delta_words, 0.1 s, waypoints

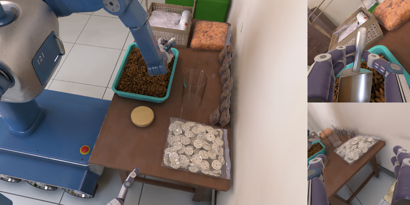R -14 768 238, 73 23 64, 59 26 -76, 126, tips 0 -75 146, 12 74 147, -12 74 147. L 60 797 942, 19 32 93, 71 61 -36, 10, tips 0 14 144, 12 -13 146, -12 -14 147. Camera 1344, 0 80 60, 100 0 0

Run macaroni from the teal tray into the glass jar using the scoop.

R right 1 near 1 tipaway 0 L right 7 down 4 near 14 tipnear 7 cw 4 tipright 3 close 10t500475487i500521490m500525487
